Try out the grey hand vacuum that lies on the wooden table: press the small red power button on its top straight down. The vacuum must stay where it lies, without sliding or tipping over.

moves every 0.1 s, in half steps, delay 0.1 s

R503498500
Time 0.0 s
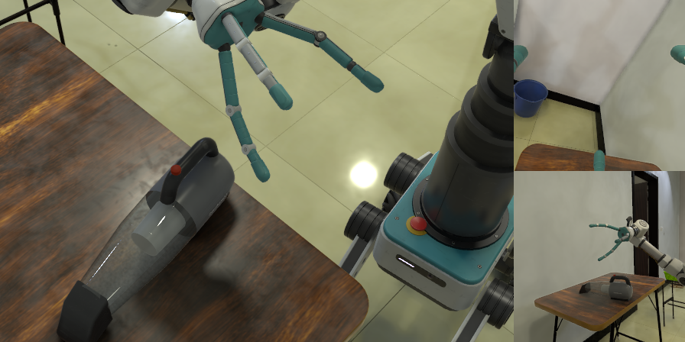C553 R524654385557521420418505443175t500404700i583548700m417548700e513703497

Rt500512505i495498503m505497503
Rt500556515i474488510m524486510
Rt500601510i443472514m554468515
Rt500630485i433467511m564462511
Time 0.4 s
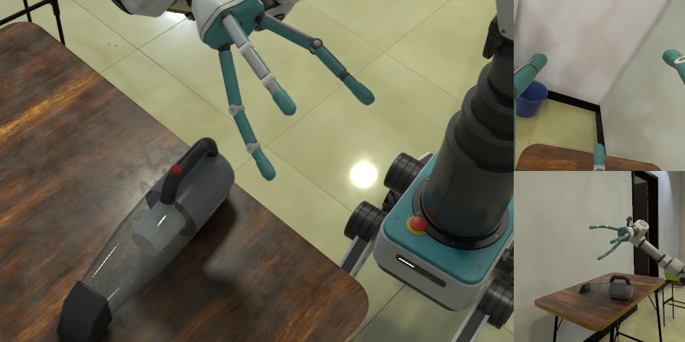C553 R524654385557520420418505443132t500441712i568541707m431540707e513703497

Rt500613462i441471503m557466503
Rt500564468i466483498m532481498
Ri489495499m511494499
Rt500503497i498498499m502499499
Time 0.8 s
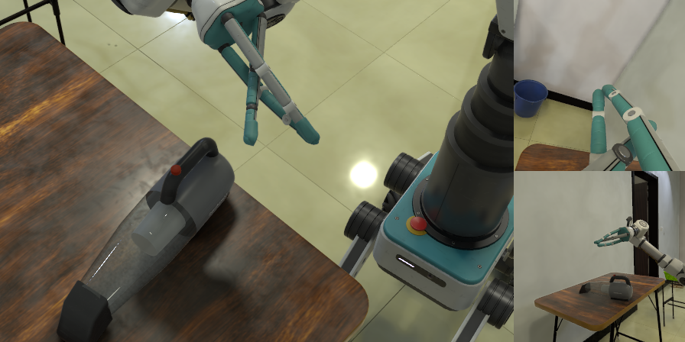C553 R524654385557520420418505443045t500572680i502508713m494501714e513703497

Rt500482511i501498489m501501489
Rt500452522i504496465m499502465
Rt500439519i509499442m494507442
Rt500454509i511500450m490510451
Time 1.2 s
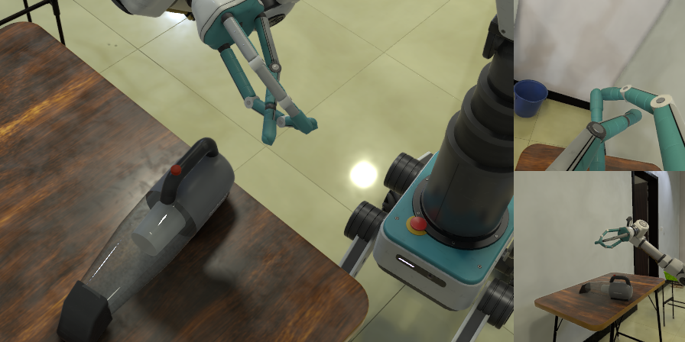C553 R524654385557520420418505443020t500539696i502506691m499497689e513703497

Ri508503471
Rt500490501i504504491m496506491
Rt500492500i503502494m497502494
hold
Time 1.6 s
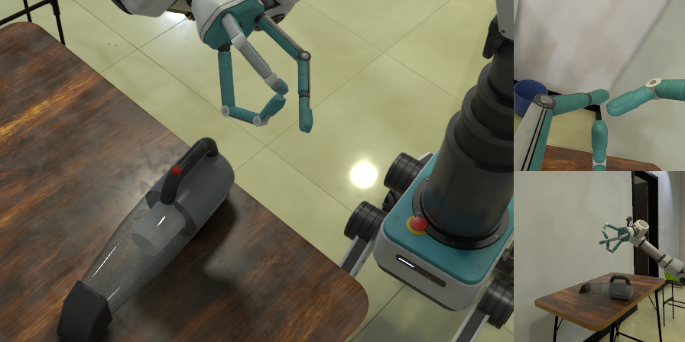C553 R524654385557520420418505443012t500508699i513508651m487508651e513703497

R501498502502504499500i500500496
R496502505504508495500
R492506509508516487500
R486512515510524480500
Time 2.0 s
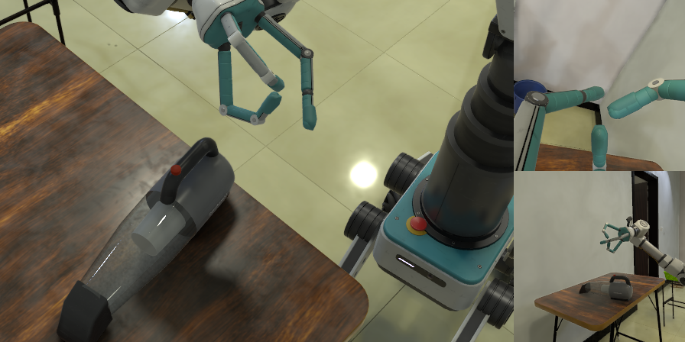C553 R523654385555520419417507445009t500500700i514508646m486508646e513703498

R480514517514530475500
R477516520514536472500
R476518521517538470500
R476520521517540470500
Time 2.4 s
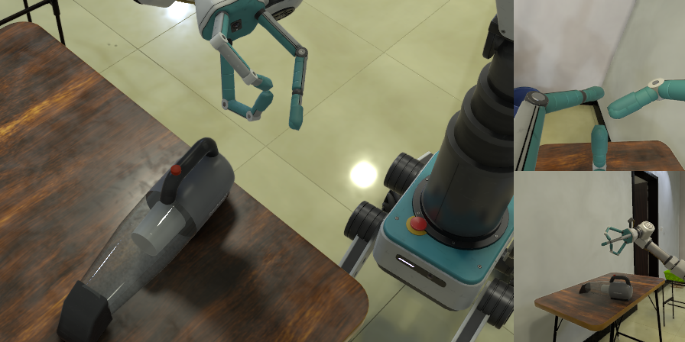C553 R519657387544520413411521460009t500500700i514508646m486508646e518705505

R476520521519540468500
R476520518517540470500
R476518518516540468500
R476518518516540468500
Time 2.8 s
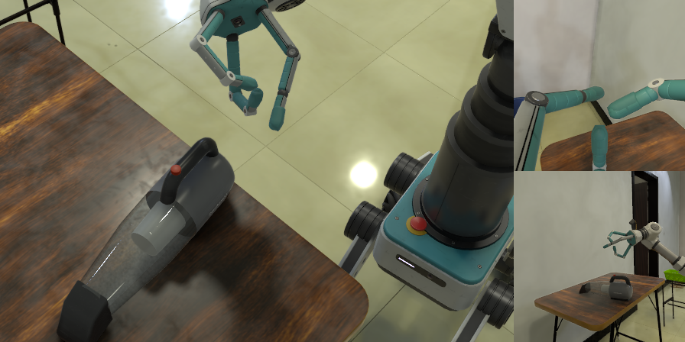C553 R514660390529523407410539482009t500500700i514508646m486508646e523705513

R476518518518540467500
R476520518519540468500e520496533
R475520516519540468500
R476520515519540468500
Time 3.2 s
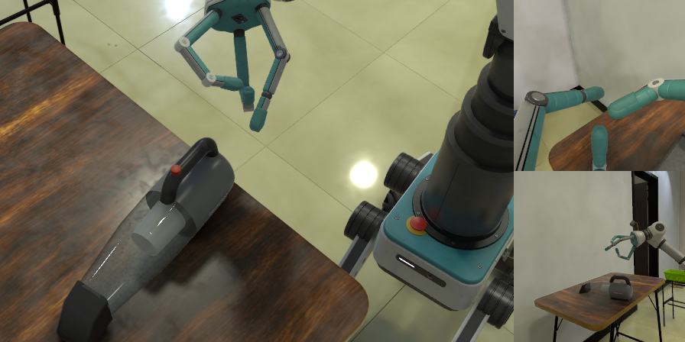C553 R509664392513528405417555505009t500500700i514508646m486508646e527705519

R476520515517540470500
R476520515516540468500
R476522515516542468500
R476522515518542467500
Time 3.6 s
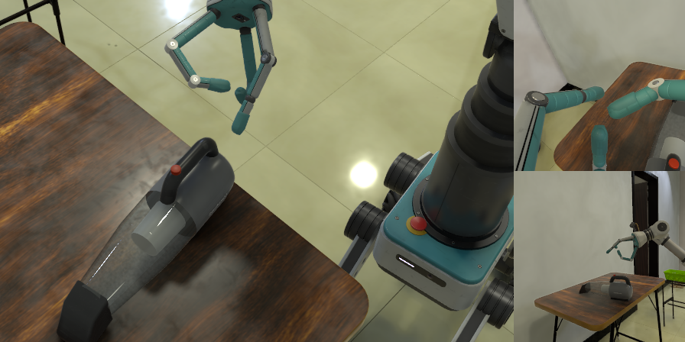C553 R504668395498536407430567527009t500500700i514508646m486508646e528704522

R478522514519540468500
R477520512519540468500
R477522512519540468500
R477522512519540468500e465490476
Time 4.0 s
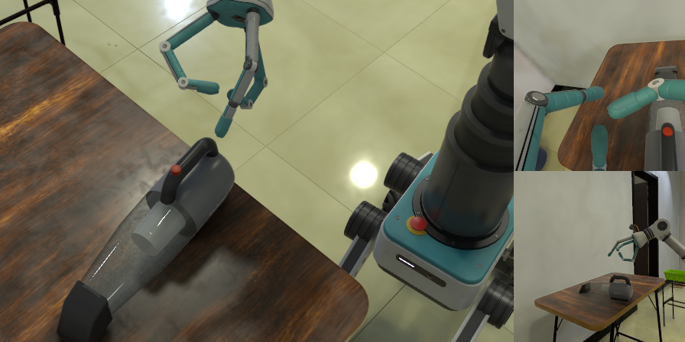C553 R499673397486546412450573546009t500500700i514508646m486508646e525702523

R478522511519540468500e461490471
R478524511519542468500
R477524510519542468500
R477526510518542467500
